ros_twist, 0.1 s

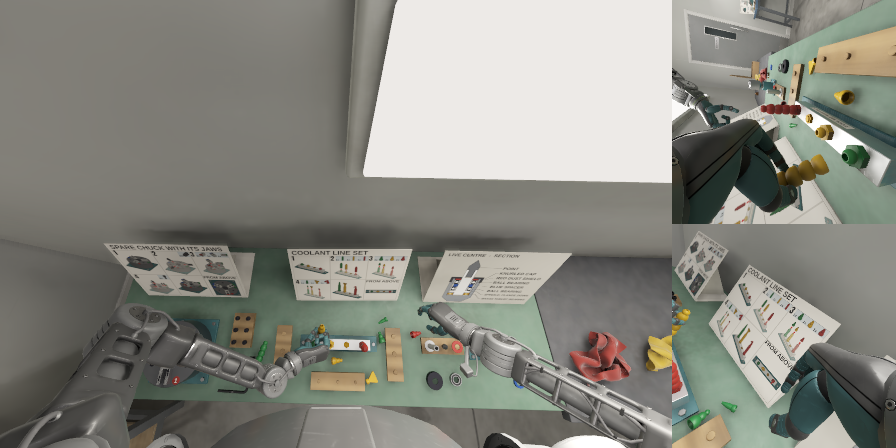R 189 -290 1024, -10 18 -98, 89 46 0, 19, tips 15 24 124, 15 70 125, 7 44 74, -10 40 66. L 149 51 943, 71 -14 -69, 19 98 0, 9, tips 15 -29 124, 16 -61 126, 7 -45 64, -10 -42 57. Base. Head 0 69. Camera 216 0 1817, 36 0 -93, 0 -100 0

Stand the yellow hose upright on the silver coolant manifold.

right_twist: {linear: {x: 0.000, y: 0.000, z: 0.000}, angular: {x: 0.00, y: 0.00, z: 0.00}}
right_gripper: {position: 0.019}
right_thumb: {thumb_x: 0.000, thumb_y: 0.000, thumb_z: 0.000}
right_index: {index_x: 0.000, index_y: 0.000, index_z: 0.000}
right_middle: {middle_x: 0.000, middle_y: 0.000, middle_z: 0.000}
right_ring: {ring_x: 0.000, ring_y: 0.000, ring_z: 0.000}
left_twist: {linear: {x: -0.079, y: -0.031, z: 0.050}, angular: {x: -0.10, y: -0.89, z: 0.29}}
left_gripper: {position: 0.000}
left_thumb: {thumb_x: 0.000, thumb_y: 0.000, thumb_z: 0.000}
left_index: {index_x: 0.000, index_y: 0.000, index_z: 0.000}
left_middle: {middle_x: 0.000, middle_y: 0.000, middle_z: 0.000}
left_ring: {ring_x: 0.000, ring_y: 0.000, ring_z: 0.000}
cmd_vel: {linear: {x: 0.000, y: 0.000}, angular: {z: 0.00}}
head: {pan: 0.00, tilt: 0.00}
